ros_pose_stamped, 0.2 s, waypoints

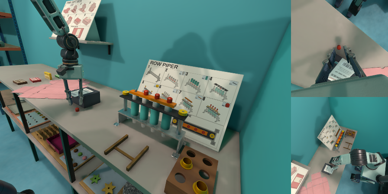R 413 159 862, 0 0 -100, -76 66 0, 34. Base. Camera 89 -453 1165, 79 48 -39, 54 -83 8
pose: {position: {x: 0.4134, y: 0.1593, z: 0.8619}, orientation: {x: 0.415, y: -0.910, z: -0.002, w: 0.001}}
gripper: {position: 0.0338}
base: {forward: 0.0000, left: 0.0000, turn_left: 0.000}

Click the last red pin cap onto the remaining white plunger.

pose: {position: {x: 0.4134, y: 0.1593, z: 0.8519}, orientation: {x: 0.417, y: -0.909, z: -0.004, w: 0.000}}
base: {forward: 0.0001, left: -0.0002, turn_left: 0.001}
